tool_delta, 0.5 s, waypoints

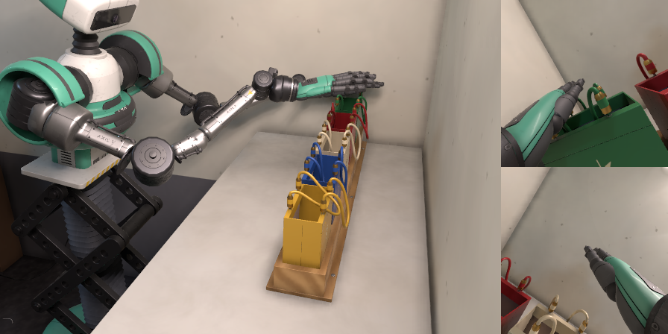R 236 376 1171, 70 71 9, 72 -69 -9, 30, tips 55 104 74, 27 144 96, 4 153 102, -17 145 98, -40 123 85. L 359 493 1510, 64 71 -29, -71 69 11, 29, tips 55 -104 74, 27 -143 97, 4 -154 102, -17 -145 97, -40 -123 85. Base. Camera 641, 0 42 91, 100 1 0

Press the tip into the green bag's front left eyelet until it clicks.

R500500502500500500499t501500500i500500500m500500500r500500500l500501499 L497513519500500500501t502501500i500500500m500500500r500500500l500500500 B500500500
